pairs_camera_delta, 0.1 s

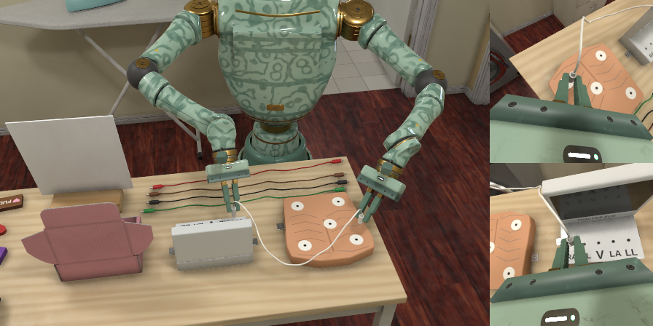R -31 118 1344, 16 99 -3, -97 15 -17, 11. L 307 137 1304, -46 88 7, -74 -43 52, 11. Base. Camera 1080, -2 -75 -66

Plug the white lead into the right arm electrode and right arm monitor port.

R: position x=+8 y=+16 z=+11 rotation rx=-1.0 ry=+1.4 rz=+0.0 grip=-11 | L: position x=+0 y=+13 z=+8 rotation rx=-0.4 ry=-1.0 rz=+0.5 grip=-11 | base forward=+0 left=+0 turn_left=+0.0
